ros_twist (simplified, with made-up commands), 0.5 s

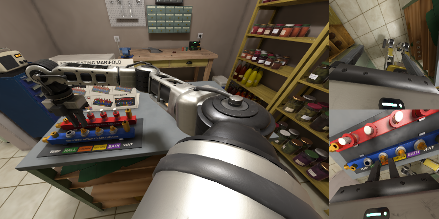R 527 -191 108, 0 0 -100, -88 -47 0, 23. L 306 265 318, 0 0 -100, 0 -100 0, 110. Base. Head -62 38. Camera 81 -76 427, 37 -69 -62, -88 -47 0

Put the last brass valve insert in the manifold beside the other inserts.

right_twist: {linear: {x: -0.114, y: -0.146, z: 0.047}, angular: {x: 0.00, y: 0.00, z: 0.00}}
right_gripper: {position: 0.026}
left_twist: {linear: {x: 0.000, y: 0.000, z: 0.000}, angular: {x: 0.00, y: 0.00, z: 0.00}}
left_gripper: {position: 0.110}
cmd_vel: {linear: {x: 0.000, y: 0.000}, angular: {z: 0.000}}
head: {pan: 0.00, tilt: 0.00}
